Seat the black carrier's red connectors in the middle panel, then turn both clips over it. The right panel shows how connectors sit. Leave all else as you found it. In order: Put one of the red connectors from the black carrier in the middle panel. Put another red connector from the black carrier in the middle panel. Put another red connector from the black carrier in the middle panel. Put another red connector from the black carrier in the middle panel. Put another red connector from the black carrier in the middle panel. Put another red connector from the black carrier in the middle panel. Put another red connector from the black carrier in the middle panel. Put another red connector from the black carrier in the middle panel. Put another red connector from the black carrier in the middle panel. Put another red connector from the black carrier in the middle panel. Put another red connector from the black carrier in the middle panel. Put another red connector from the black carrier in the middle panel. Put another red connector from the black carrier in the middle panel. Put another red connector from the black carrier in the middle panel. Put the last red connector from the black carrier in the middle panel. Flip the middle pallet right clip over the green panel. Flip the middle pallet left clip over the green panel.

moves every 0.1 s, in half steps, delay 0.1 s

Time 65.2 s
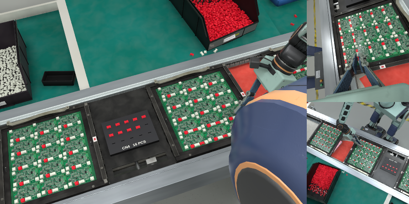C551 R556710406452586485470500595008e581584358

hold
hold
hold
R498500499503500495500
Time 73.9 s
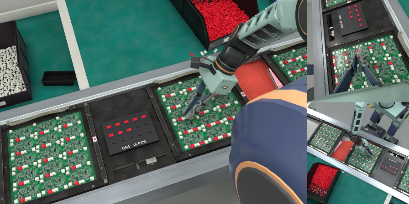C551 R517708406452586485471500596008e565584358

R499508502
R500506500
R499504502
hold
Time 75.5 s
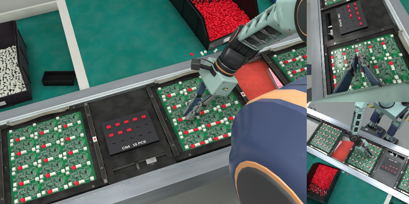C551 R517710407452587485471500596008e565585359

hold
hold
R497500501501500494500
R496502500503500490500
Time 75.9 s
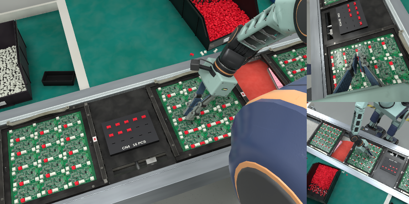C551 R517710407453587486471500596008e563585358

R496502498503500490500
R498502499502500492500
R498502499
R498502499501500498500
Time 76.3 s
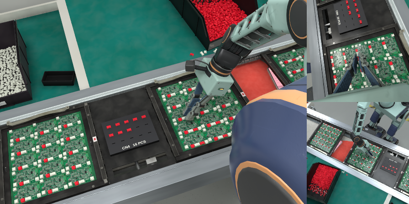C551 R516710407459590487471500596008e560584357

hold
hold
R500500500
R500500500500500500510
hold
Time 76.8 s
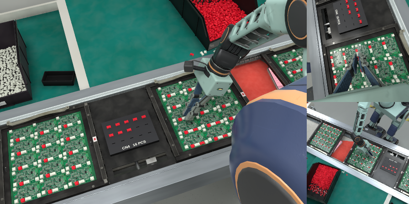C551 R516710406459591488471500596008e560584356

R498498499
R499500497
hold
R500498500
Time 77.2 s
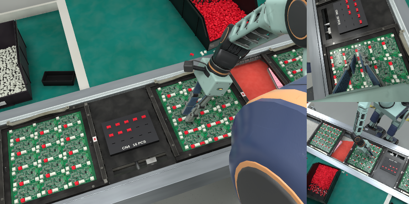C551 R516710406460591488471500596018e560583356

R500496500
R500496500
hold
hold
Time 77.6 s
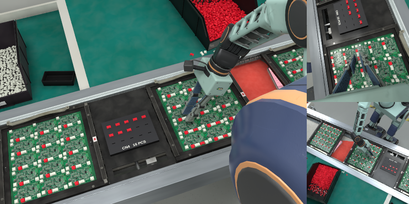C551 R516710406459591488471500596018e560583356

R492486498500500500504
R480474496
R460472490
R442478485
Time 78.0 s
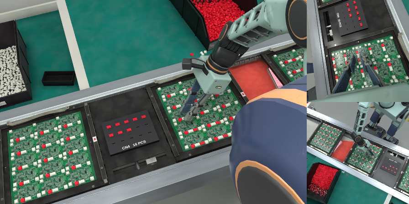C551 R513706406459591488471500596022e558581353

R428488481
R420496479
R416500479
R415500476500498500500
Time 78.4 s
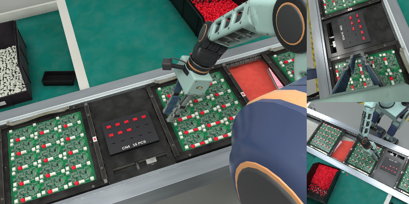C551 R497704402460591488471500596022e551581351

R417500477
R420500479
R428502481500502500500
R438502484
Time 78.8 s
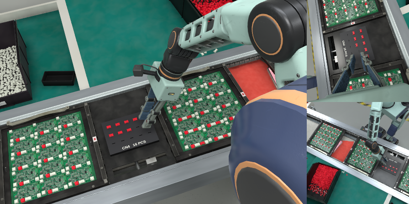C551 R479704397460591487470500595022e542584349

R454504488
R471508491
R484508496
R492506498
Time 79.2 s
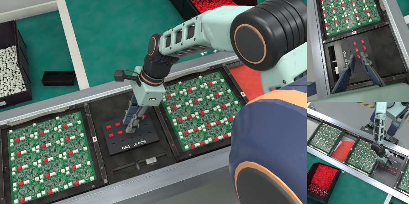C551 R470705395460591487470500596022e538586349

hold
hold
hold
hold
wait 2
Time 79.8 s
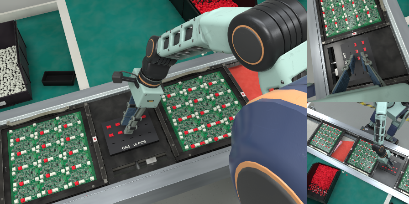C551 R470706395460591488470500596022e538586349

hold
R500508500501500498492
R500514500
R500514500500498500500
R500508500
hold
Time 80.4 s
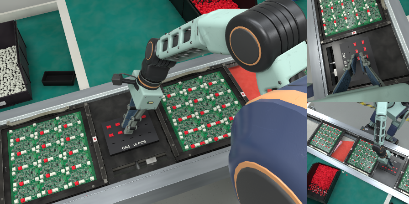C551 R470708395460591487470500595014e537587350

hold
R501500498500500500492
hold
R500500500
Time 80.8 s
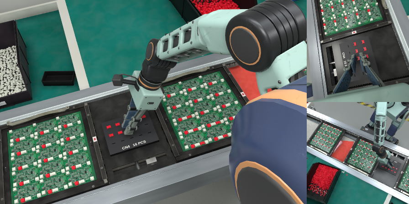C551 R470708395460591487470500595008e537587350

hold
hold
hold
R500492500
R502486501
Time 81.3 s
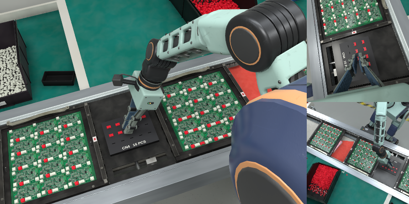C551 R470708395460591487470500595008e537587350

R511484504
R524486506
R545488513499500502500
R563490518498500504500
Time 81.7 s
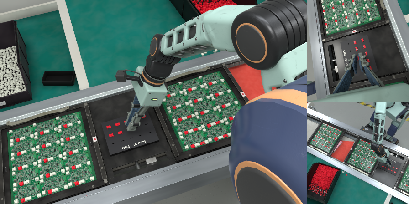C551 R475705396460591487470500595008e541584350

R583496523498500504500
R591498525498500504500
R595500527498500504500
R597502528498500504500
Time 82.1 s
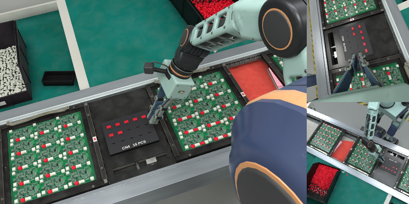C551 R494704401457589487470500595008e552582352

R598500526498500504500
R599500527500500504500
R597500528498500504500
R592500527498500504500
